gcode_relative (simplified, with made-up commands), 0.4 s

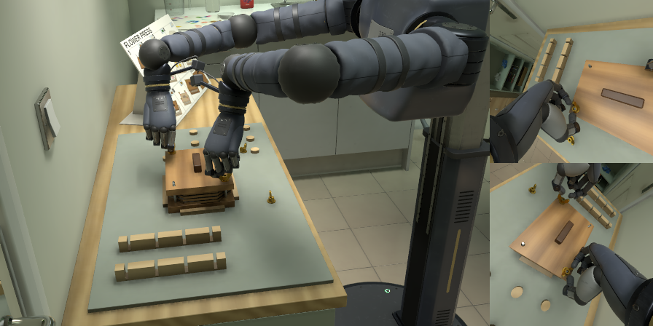R 600 -93 95, 0 -30 -95, 2 95 -30, 8, tips 17 30 106, 18 64 108, 7 43 74, -10 40 66, -21 39 59. L 484 74 96, -19 -23 -96, -62 -73 30, 8, tips 17 -30 106, 18 -64 108, 6 -43 74, -10 -40 66, -21 -39 59. Base. Camera 594 1087 635, -13 -88 -46, -99 17 -3

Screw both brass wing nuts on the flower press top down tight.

T1 G91 G1 X1.0 Y1.1 Z-8.1 A0.1 B0.1 C21.1 S8.2
T2 G91 G1 X0.2 Y-0.7 Z-8.8 A0.5 B-0.1 C20.6 S8.6
